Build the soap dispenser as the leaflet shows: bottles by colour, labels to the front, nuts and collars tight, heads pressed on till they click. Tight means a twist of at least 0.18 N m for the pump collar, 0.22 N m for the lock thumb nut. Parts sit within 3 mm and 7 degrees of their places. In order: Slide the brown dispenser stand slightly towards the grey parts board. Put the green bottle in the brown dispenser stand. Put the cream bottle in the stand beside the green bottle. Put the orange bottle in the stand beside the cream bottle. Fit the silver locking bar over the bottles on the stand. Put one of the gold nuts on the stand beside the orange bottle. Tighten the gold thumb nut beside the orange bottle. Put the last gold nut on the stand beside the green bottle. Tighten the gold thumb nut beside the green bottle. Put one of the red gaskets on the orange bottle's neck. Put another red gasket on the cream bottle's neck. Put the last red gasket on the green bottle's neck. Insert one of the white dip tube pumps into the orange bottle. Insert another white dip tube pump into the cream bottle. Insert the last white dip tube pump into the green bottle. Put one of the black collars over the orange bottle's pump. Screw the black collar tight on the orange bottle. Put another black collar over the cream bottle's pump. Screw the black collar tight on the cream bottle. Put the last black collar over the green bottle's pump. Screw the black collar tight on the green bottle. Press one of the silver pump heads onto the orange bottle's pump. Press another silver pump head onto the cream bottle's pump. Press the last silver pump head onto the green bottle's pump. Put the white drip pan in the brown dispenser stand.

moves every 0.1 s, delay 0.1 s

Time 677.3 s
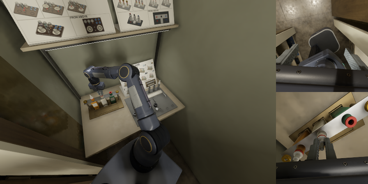C548 R418654379500600500600500493014e488575350 L399600195500600500480500598110e471547164 E455548

hold
hold
R501502499500500500515
hold
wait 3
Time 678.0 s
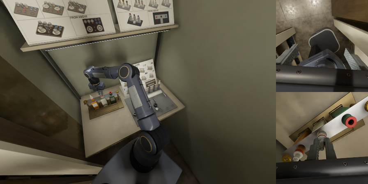C548 R418654379500600500600500493019e488575350 L399600195500600500480500598110e470547164 E455548

hold
R501495500
R501490500
R500482499
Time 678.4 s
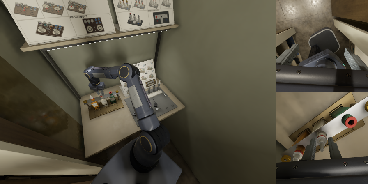C548 R418654379500600500600500493029e488575350 L399600195500600500480500598110e471547164 E455548

R500473499
R504472501
R510479503
R521487507500500500515
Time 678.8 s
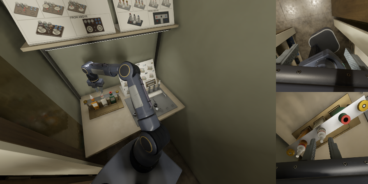C548 R419644380500600500600500493029e489571348 L399600195500600500480500598110e471547164 E455548

R535494512
R548498518e537490505
R558502521e543490505
R561504522e542491502
